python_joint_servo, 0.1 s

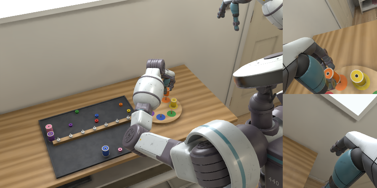R joints 103 63 -47 106 -112 99 -140, 695 -402 530, 0 0 -100, 99 -14 0, 119, tips 21 -14 152, 30 130 154, 6 130 155. L joints 74 7 -48 72 52 -71 -17, 818 -147 99, 0 1 -100, -50 87 1, 24, tips 21 -37 152, 34 -81 154, 9 -82 154. Torso joints 494. Camera -356 694 1272, 66 -38 -64, -49 -87 1
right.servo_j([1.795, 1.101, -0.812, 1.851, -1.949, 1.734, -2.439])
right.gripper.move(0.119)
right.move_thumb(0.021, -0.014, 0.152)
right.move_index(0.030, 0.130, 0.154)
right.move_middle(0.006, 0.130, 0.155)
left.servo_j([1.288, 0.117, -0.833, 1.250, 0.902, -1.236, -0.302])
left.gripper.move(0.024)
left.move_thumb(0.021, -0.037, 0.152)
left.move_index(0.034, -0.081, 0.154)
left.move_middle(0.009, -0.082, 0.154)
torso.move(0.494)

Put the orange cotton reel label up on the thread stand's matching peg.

right.servo_j([1.794, 1.102, -0.811, 1.851, -1.948, 1.732, -2.440])
left.servo_j([1.282, 0.120, -0.833, 1.255, 0.899, -1.228, -0.304])
left.gripper.move(0.009)
left.move_thumb(0.022, -0.055, 0.147)
left.move_index(0.033, -0.073, 0.152)
left.move_middle(0.009, -0.072, 0.150)
